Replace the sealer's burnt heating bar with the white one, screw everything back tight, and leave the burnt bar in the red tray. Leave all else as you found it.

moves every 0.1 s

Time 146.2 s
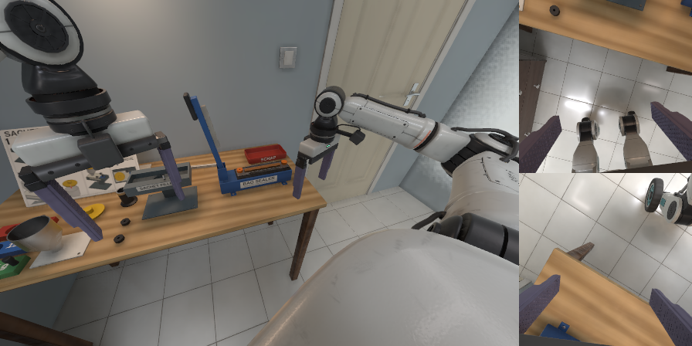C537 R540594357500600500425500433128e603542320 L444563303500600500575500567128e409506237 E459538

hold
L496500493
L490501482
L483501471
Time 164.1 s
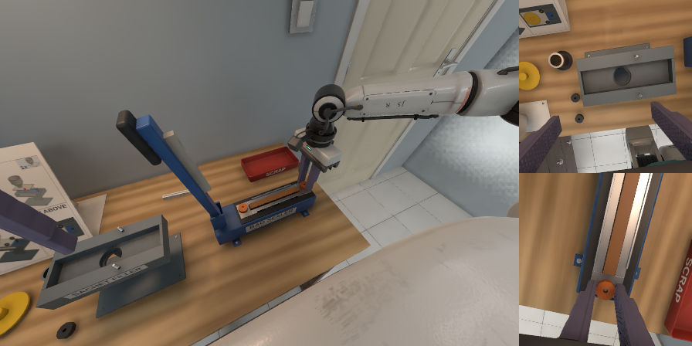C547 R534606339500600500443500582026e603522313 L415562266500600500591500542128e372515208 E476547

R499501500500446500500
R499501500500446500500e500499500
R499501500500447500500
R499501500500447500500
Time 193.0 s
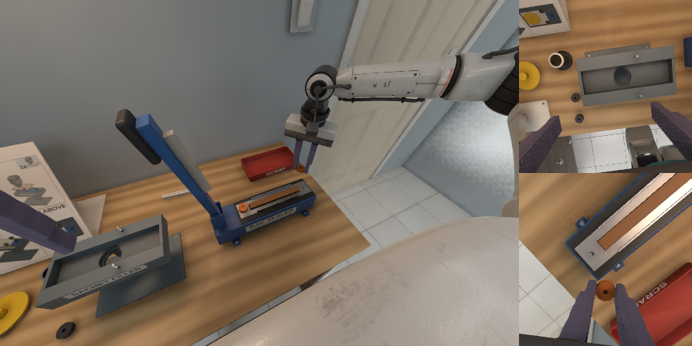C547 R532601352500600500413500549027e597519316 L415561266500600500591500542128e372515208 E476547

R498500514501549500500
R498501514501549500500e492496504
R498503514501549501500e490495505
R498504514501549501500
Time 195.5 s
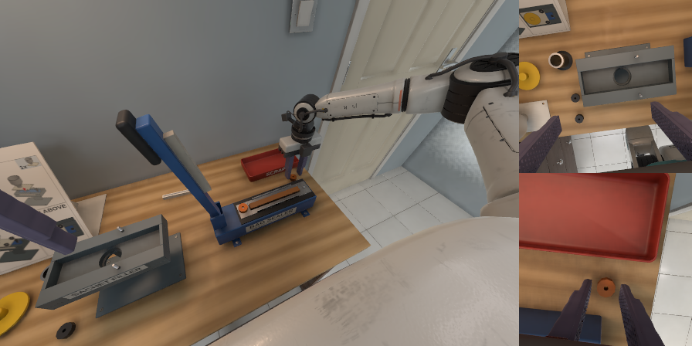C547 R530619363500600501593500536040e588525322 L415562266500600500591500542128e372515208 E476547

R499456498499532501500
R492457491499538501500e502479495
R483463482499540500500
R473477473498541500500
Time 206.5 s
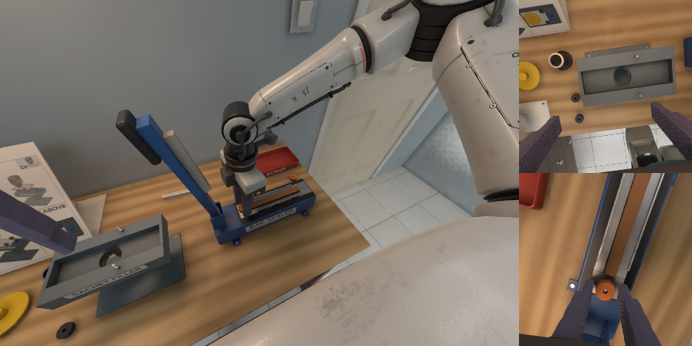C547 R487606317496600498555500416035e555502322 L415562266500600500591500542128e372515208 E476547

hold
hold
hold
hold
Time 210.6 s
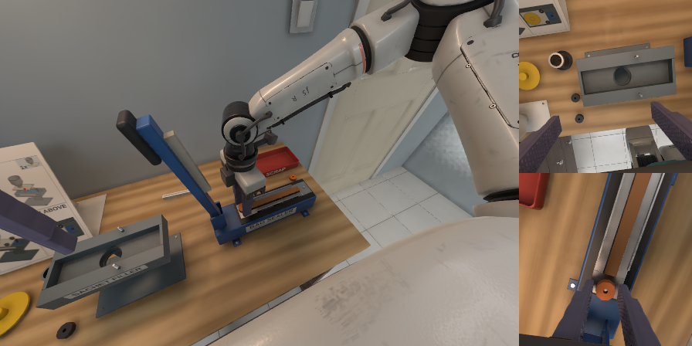C547 R487606317496600498555500416035e555502322 L415562266500600500591500542128e372515208 E476547

hold
hold
R500500500501496500500
R500500500501476500500
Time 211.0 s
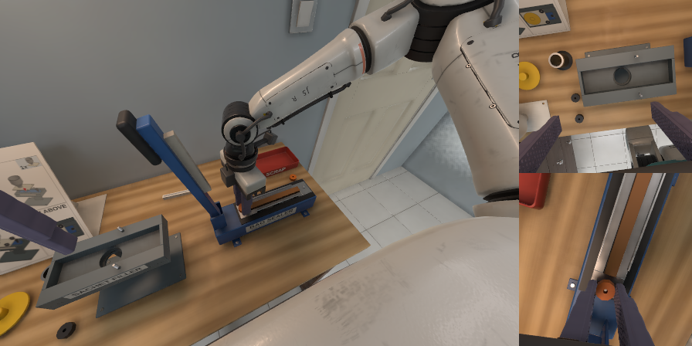C547 R487606317496600498557501418026e555502322 L415562266500600500591500542128e372515208 E476547

R500500500502456501500
R500500500503447501500
R500500500503445502500e503507502
R500500500503445502500
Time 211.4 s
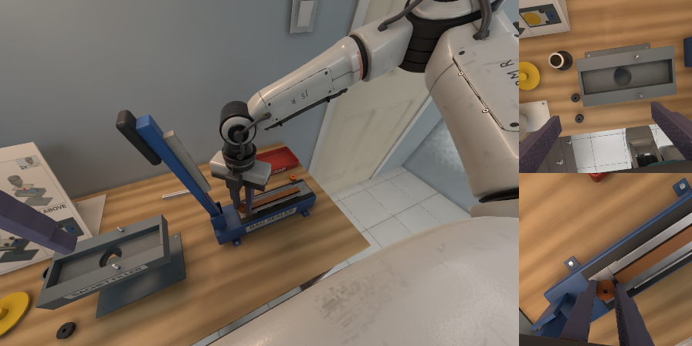C547 R487606317497600497595502468026e556506324 L415562266500600500591500542128e372515208 E476547

R500500500503445502500
R500500500502445502500
R500500500502445502500
R500500500502446503500e506506502
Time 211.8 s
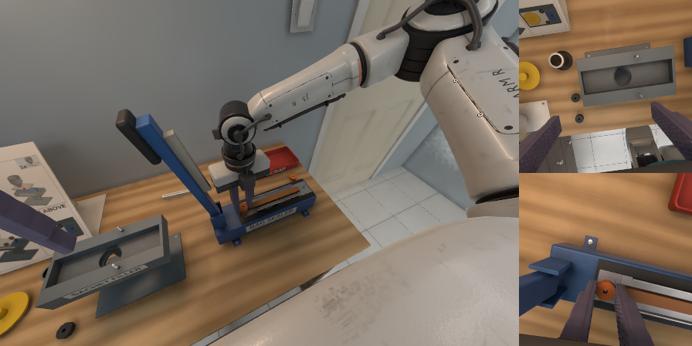C547 R487606317497600498581503558026e558510325 L415561266500600500591500542128e372514208 E476547

R500500500502446502500
R500500500502445502500
R500500500502449501510
R501501500501468501509
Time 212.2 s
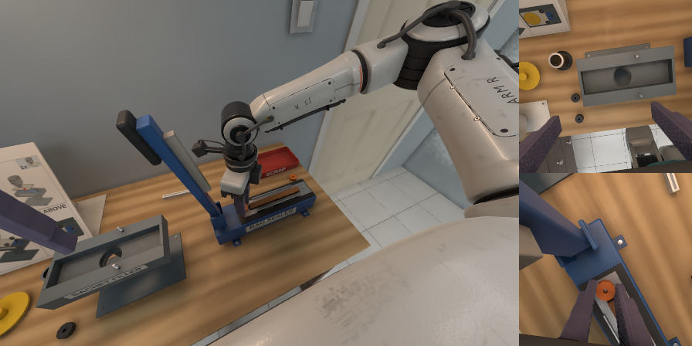C547 R487606317496600498514502599026e559513326 L415562266500600500591500542128e372515208 E476547

hold
hold
R500500500500500500500
hold
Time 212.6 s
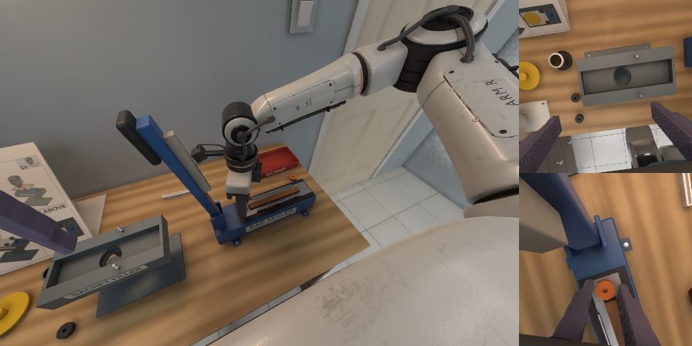C547 R487606317496600498504502600035e560514326 L415562266500600500591500542128e372515208 E476547

hold
hold
R500500500499524499500e497493498
R500500500498547499500
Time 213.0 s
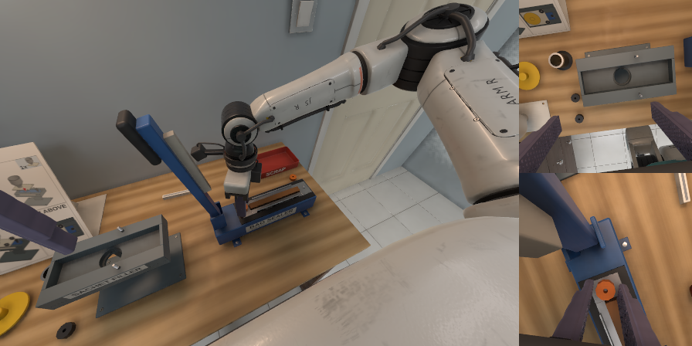C547 R487606317496600498519503598035e559512326 L415562266500600500591500542128e372515208 E476547

R500500500498554499500
R500501500498554499500
R500500500498555499500e496490497
R500499500498555499500
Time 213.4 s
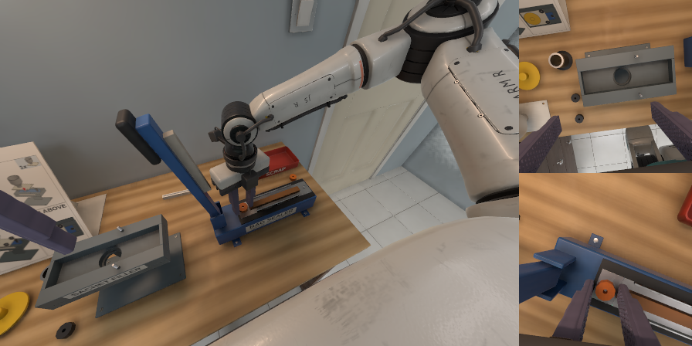C547 R487606317496600498585505552035e558509325 L415561266500600500591500542128e372514208 E476547

R500500500498554499500
R500500500497555499500
R500500500497555499500
R500500500498554499500e494489496
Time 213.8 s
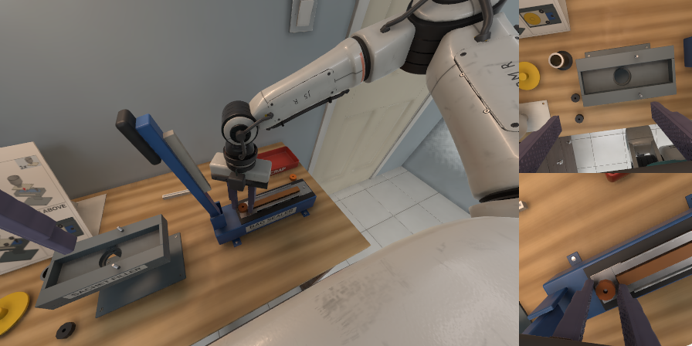C547 R487606317496600498596504472035e557506324 L415561266500600500591500542128e372514208 E476547

R500500500498554499500
R500500500498551499500
R500500500498532499500
R500500500499511499500
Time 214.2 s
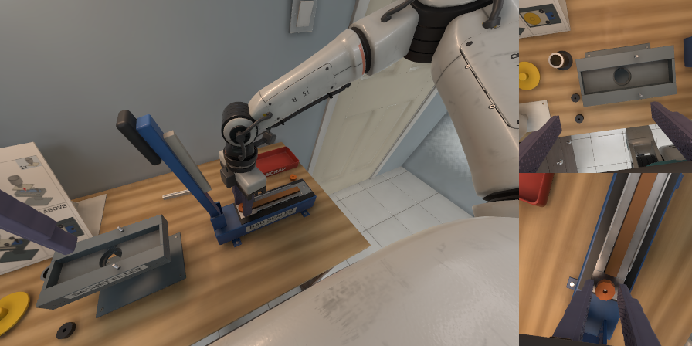C547 R487606317496600498559501419035e555502322 L415562266500600500591500542128e372515208 E476547

hold
R500500500500500500465
hold
hold
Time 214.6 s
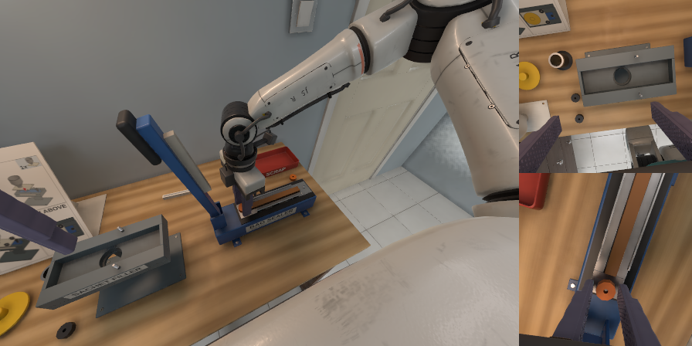C547 R487606317496600498555500416031e555502322 L415562266500600500591500542128e372515208 E476547

hold
hold
hold
R500500500500496500500
R500500500501476501500
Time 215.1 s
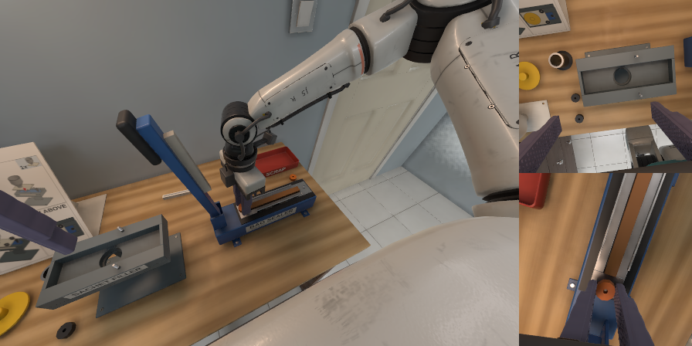C547 R487606317496600498557500418026e555502323 L415562266500600500591500542128e372515208 E476547

R500500500502456501500
R500500500503447502500e505508503
R500500500503445502500
R500500500503445502500
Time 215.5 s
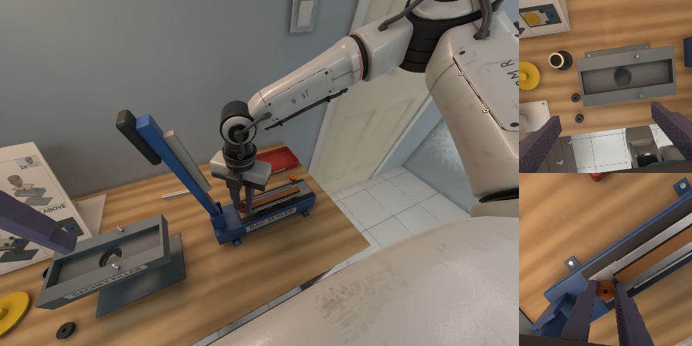C547 R487606317497600497595502468026e556506324 L415562266500600500591500542128e372515208 E476547

R500500500503446503500
R500500500502445503500e506506502
R500500500502445502500
R500500500502446502500
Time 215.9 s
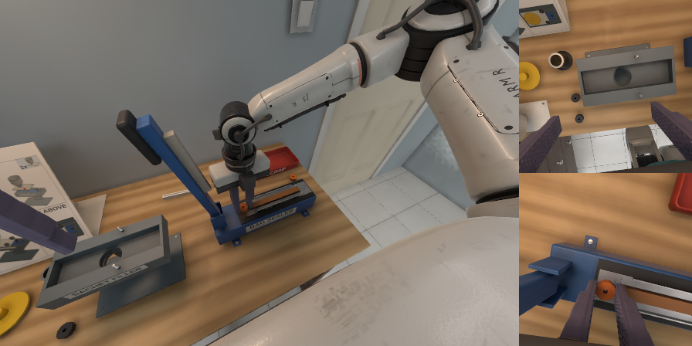C547 R487606317497600498581504558026e558510325 L415562266500600500591500542128e372515208 E476547

R500500500502445502500
R500500500502445502500
R500500500502449502510e504505501
R500500500501468501509
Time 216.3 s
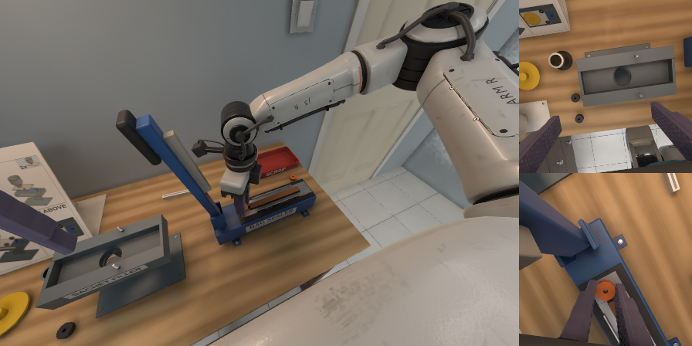C547 R487606317496600498514503599026e560513326 L415562266500600500591500542128e372515208 E476547

hold
hold
R500500500500504500500
R500500500499523500500
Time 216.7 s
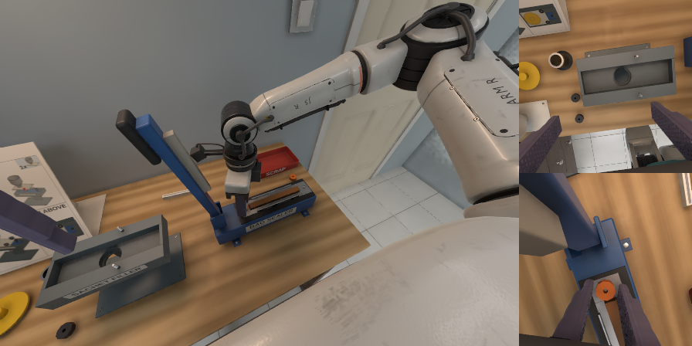C547 R487606317496600498506503600035e560513326 L415562266500600500591500542128e372515208 E476547

R500500500498544499500
R500500500498553499500e498492498
R500500500498555499500
R500500500498555499500
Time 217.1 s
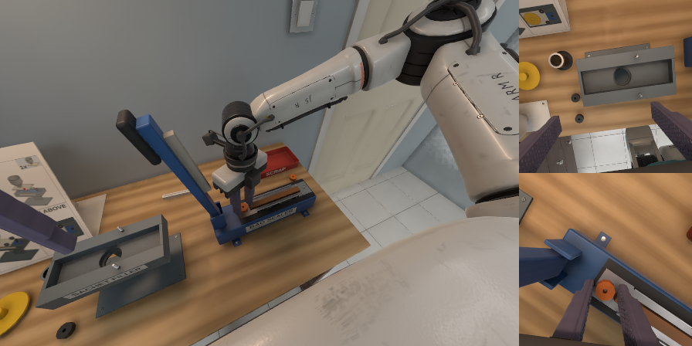C547 R487606317496600498572505569035e559511326 L415562266500600500591500542128e372515208 E476547

R500500500498555499500e495490497
R500500500498555499500
R500500500498554499500
R500500500497554499500
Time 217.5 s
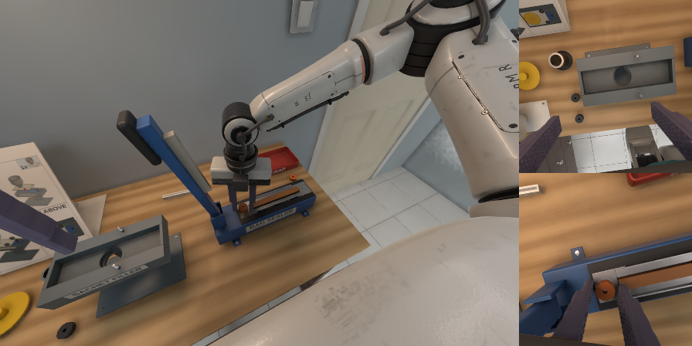C547 R487606317496600498600504493035e558507324 L415562266500600500591500542128e372515208 E476547

R500500500497555499500e494490496
R500500500498555498500
R500500500498551499500
R500500500498531500500
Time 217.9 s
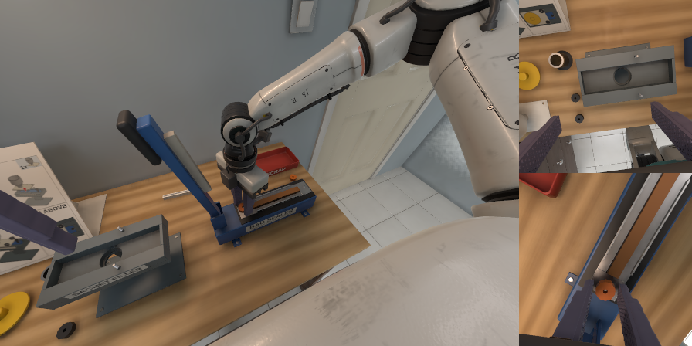C547 R487606317496600498563501422035e555503323 L415562266500600500591500542128e372515208 E476547

R500500500499511500500
hold
R500500500500499500465
hold
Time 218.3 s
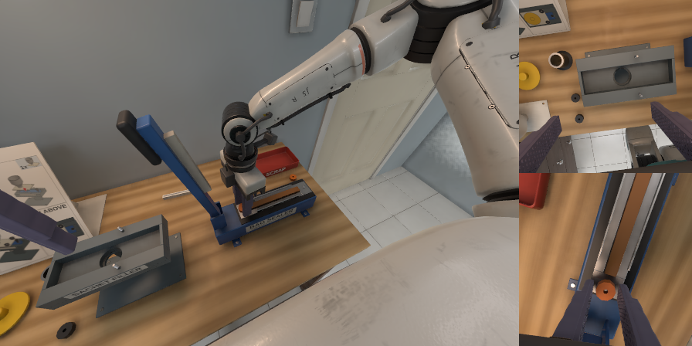C547 R487606317496600498555501417035e555503323 L415562266500600500591500542128e372515208 E476547

R500500500500500500500
hold
hold
hold
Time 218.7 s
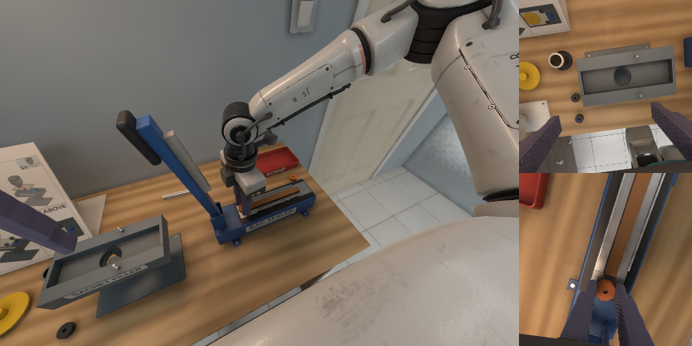C547 R487606317496600498555501417026e555503323 L415562266500600500591500542128e372515208 E476547

R500500500500496500500
R500500500501477500500
R500500500502456501500
R500500500503447501500
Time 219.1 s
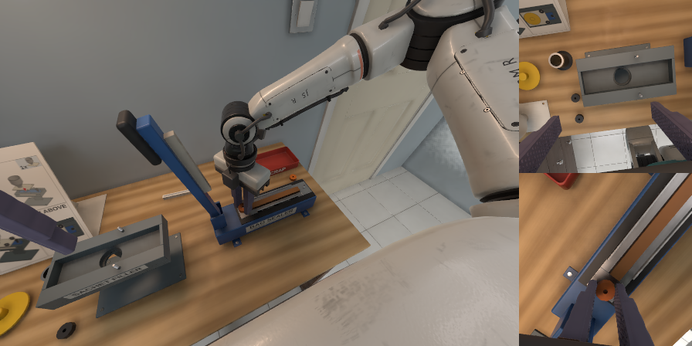C547 R487606317497600497586501449026e556505324 L415562266500600500591500542128e372515208 E476547

R500500500503445502500e504506502
R500500500503445503500
R500500500503446503500
R500500500502445502500
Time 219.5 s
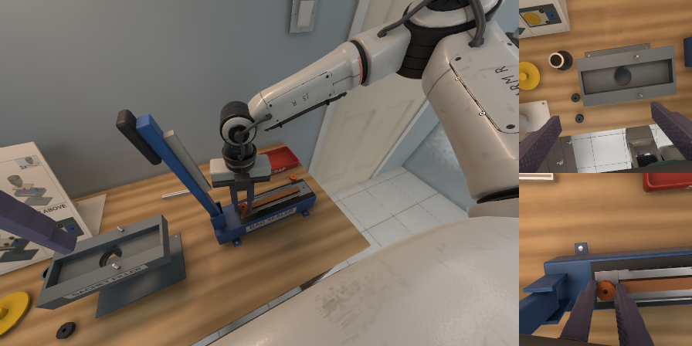C547 R487606317497600498595504530026e557508325 L415562266500600500591500542128e372515208 E476547

R500500500502445502500
R500500500502445502500e505506502
R500500500502445502500
R500500500502446502500
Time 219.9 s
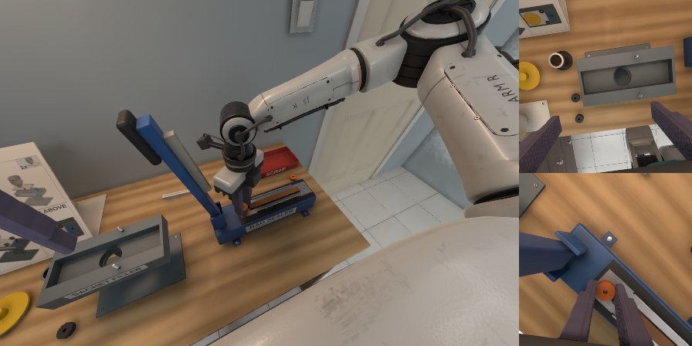C547 R487606317497600498542503591026e559512326 L415562266500600500591500542128e372515208 E476547

R500500500502449502510
R500500500501468501509
hold
hold
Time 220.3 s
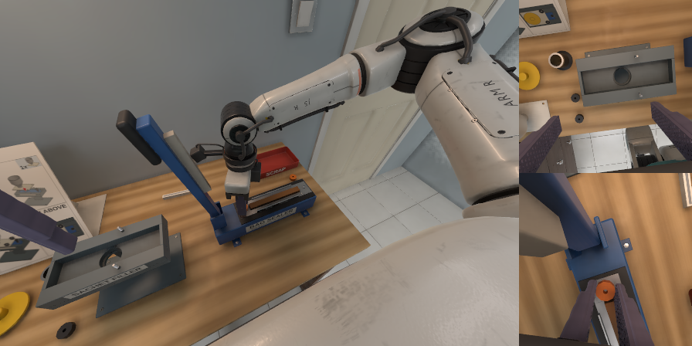C547 R487606317496600498504503600035e560514327 L415562266500600500591500542128e372515208 E476547

R501500500500500500500
hold
R500500500
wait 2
R500500500499523500500e498493498
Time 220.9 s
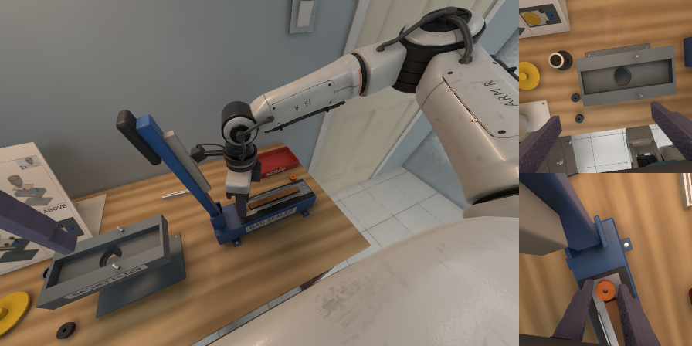C547 R487606317496600498504503600035e560514326 L415562266500600500591500542128e372515208 E476547

R500500500498546499500
R500500500498554499500
R500500500498555499500
R500500500498555499500
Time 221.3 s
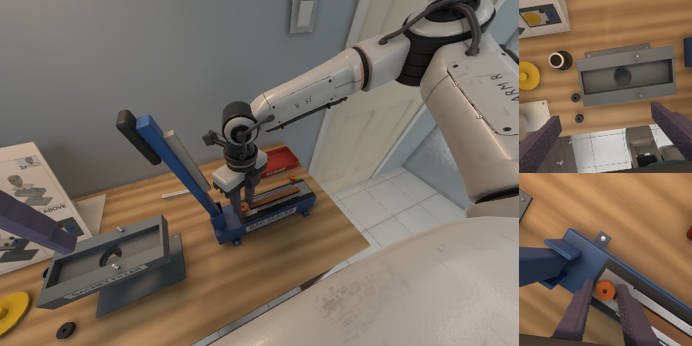C547 R487606317496600498564504576035e559511326 L415562266500600500591500542128e372515208 E476547

R499500500498555499500e495490497
R500500500498555499500
R500500500498554499500
R500500500497554499500
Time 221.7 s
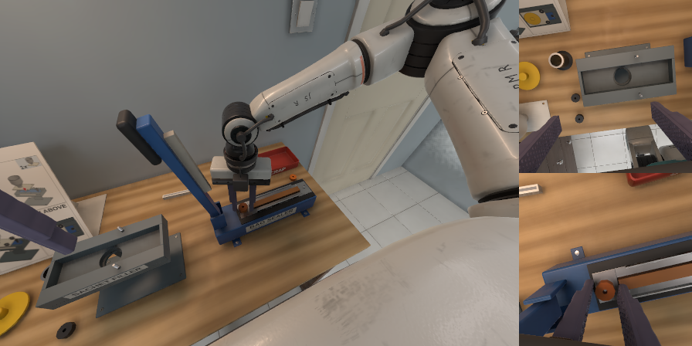C547 R487606317496600498600504503035e558507324 L415562266500600500591500542128e372515208 E476547

R500500500497555499500e494490496
R500500500498555498500
R500499500498551499500
R500499500499532499500
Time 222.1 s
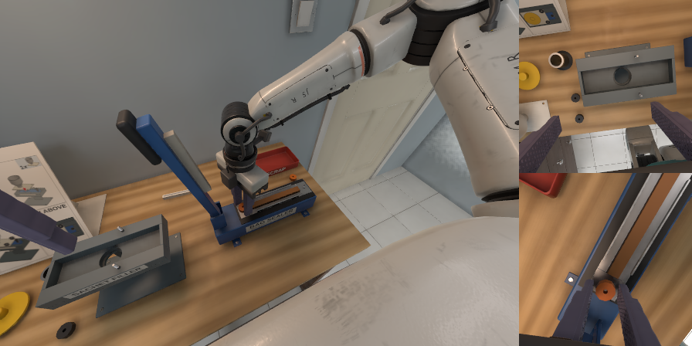C547 R487606317496600498563501422035e556503323 L415562266500600500591500542128e372515208 E476547

hold
R500500500500501500500
R500500501500500500465
hold
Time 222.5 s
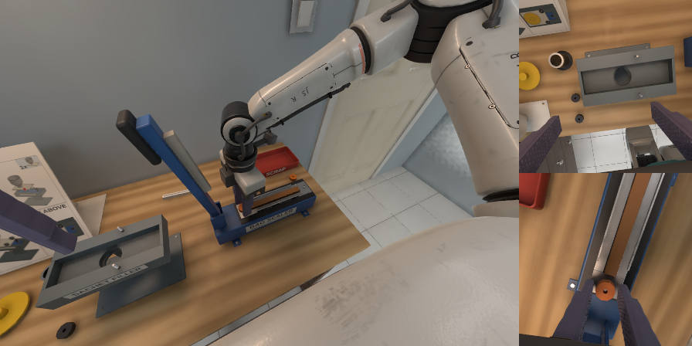C547 R487606317496600498555501416035e555502322 L415562266500600500591500542128e372515208 E476547

hold
hold
hold
hold
R500500500500496501500
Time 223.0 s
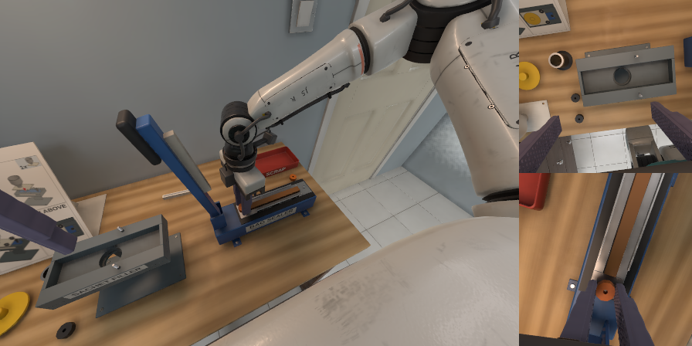C547 R487606317496600498555500416026e555502323 L415562266500600500591500542128e372515208 E476547

R500500500501476501500
R500500500502456501500
R500500500502447502500
R500500500503445502500e505508503
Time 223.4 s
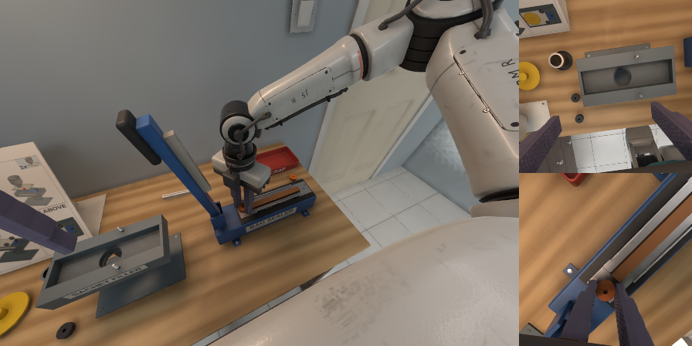C547 R487606317497600497591502458026e557506324 L415562266500600500591500542128e372515208 E476547

R500500500503445502500
R500500500503445503500
R500500500502445503500e506506502
R500500500502446502500
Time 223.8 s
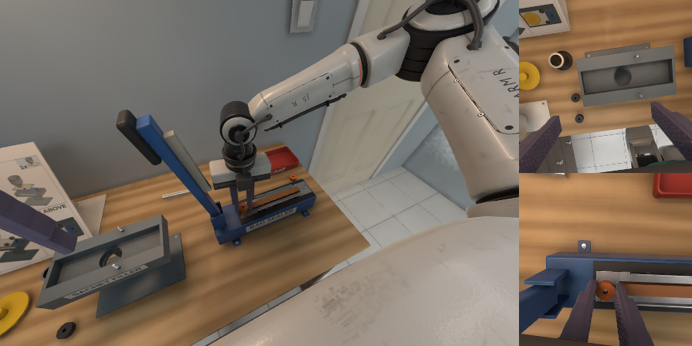C547 R487606317497600498592504540026e558509325 L415562266500600500591500542128e372515208 E476547

R500500500502446502500
R500500500502445502500
R501500500502445502500
R501501500502449502510e504505501
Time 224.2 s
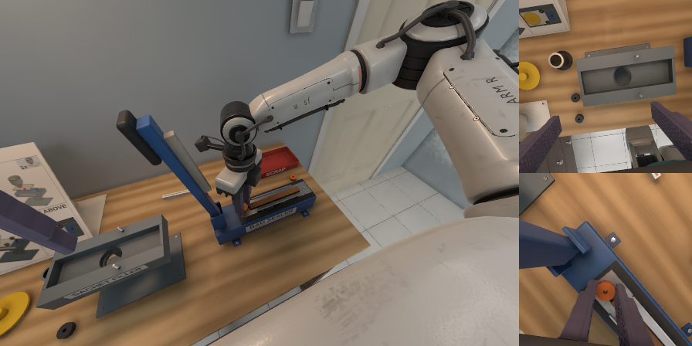C547 R487606317496600498532503595026e560513326 L415562266500600500591500542128e372515208 E476547

R501501500501468501509
hold
hold
R500500500
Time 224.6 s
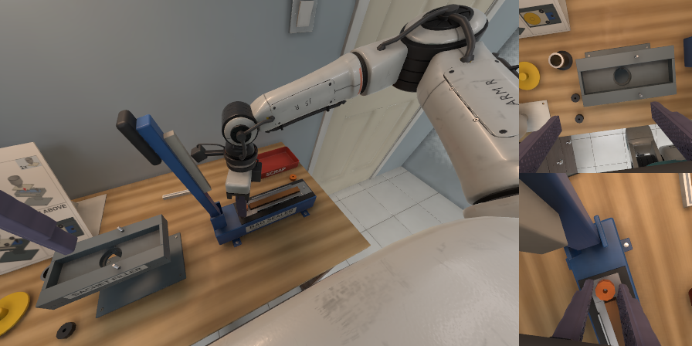C547 R487606317496600498504503600035e560514326 L415562266500600500591500542128e372515208 E476547

hold
R499500500500504500500
R500500500499523499500
R500500500498544499500
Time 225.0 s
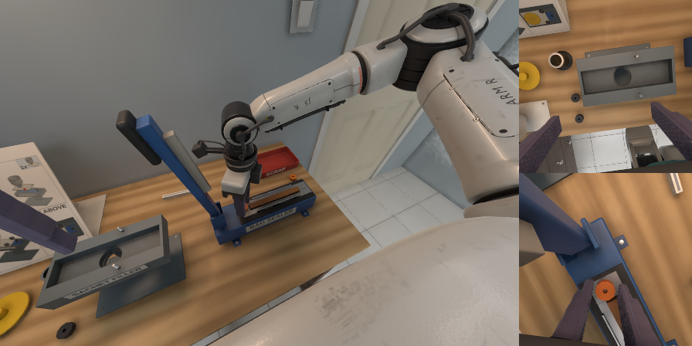C547 R487606317496600497529504596035e560513326 L415562266500600500591500542128e372515208 E476547

R500500500498553499500e498493498
R500500500498554499500
R500499500498554499500
R500500500498555499500e496490497
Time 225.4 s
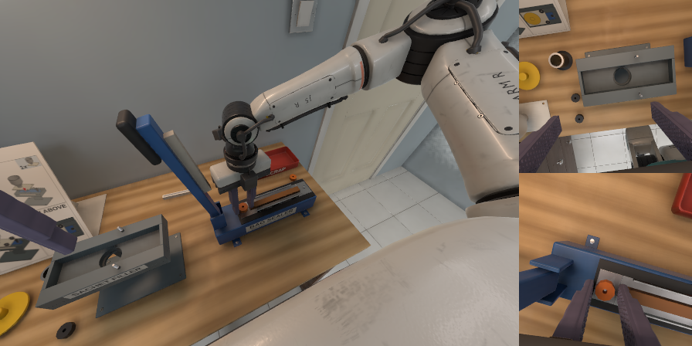C547 R487606317496600498590505544035e559511325 L415562266500600500591500542128e372515208 E476547

R500500500498555499500
R499500500498555499500
R500500500497555498500
R500500500497555499500e495490496
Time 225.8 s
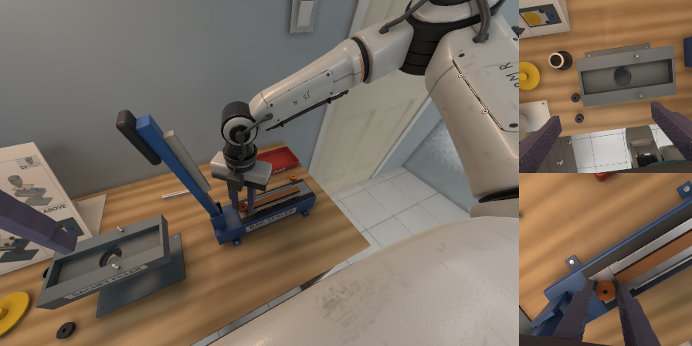C547 R487606317496600498592503462035e557507324 L415562266500600500591500542128e372515208 E476547

R500500500498554499500
R500499500498550499500
R500500500499532499500
hold
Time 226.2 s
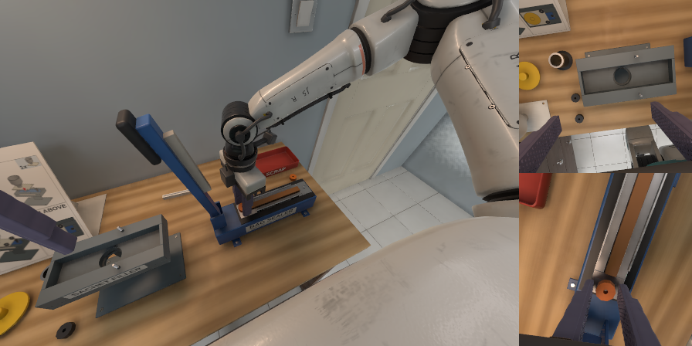C547 R487606317496600498555501417035e555503323 L415562266500600500591500542128e372515208 E476547

R500500500
R500499500500500500465
hold
R500500500
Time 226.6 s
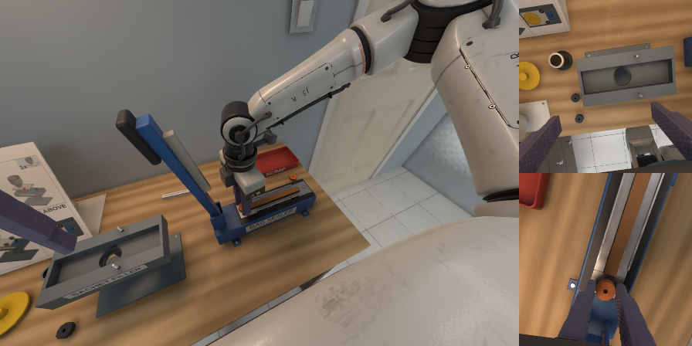C547 R487606317496600498555501416029e555502323 L415562266500600500591500542128e372515208 E476547

hold
R500500500500496500500
R500500500501476500500
R500500500502456501500
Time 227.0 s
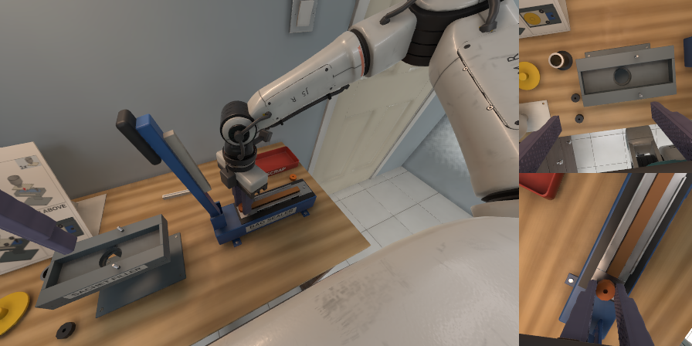C547 R487606317497600498574501433026e556503323 L415562266500600500591500542128e372515208 E476547

R500500500502447502500
R500501500503445502500e505507503
R500501500503445502500
R500501500503445502500
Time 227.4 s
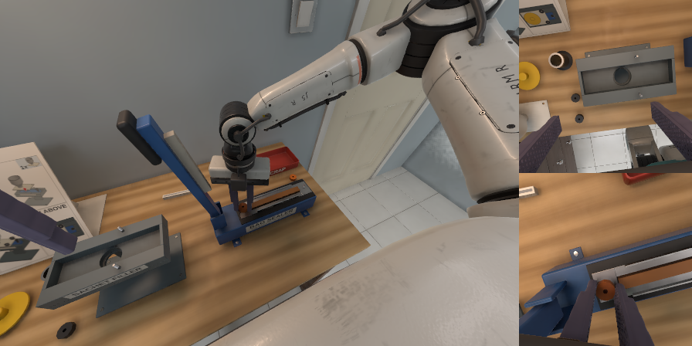C547 R487606317497600498600503499026e557508325 L415562266500600500591500542128e372515208 E476547

R500501500502445503500
R500501500502445503500
R500501500502445502500e505507502
R500501500502446502500
